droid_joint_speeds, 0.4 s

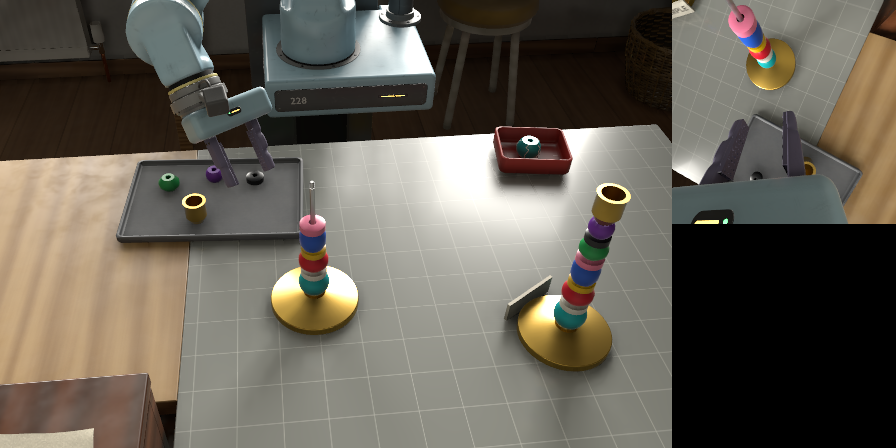R joints 4 37 -30 101 58 60 52, 629 -148 143, 52 34 -79, 55 -84 0, 42. Torso joints 449. Camera 1293 -91 656, -74 8 -67, 10 100 0

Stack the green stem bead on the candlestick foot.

[0.59, 0.07, 0.14, 0.22, -0.23, 0.31, -0.87, 0.42, 0.000]
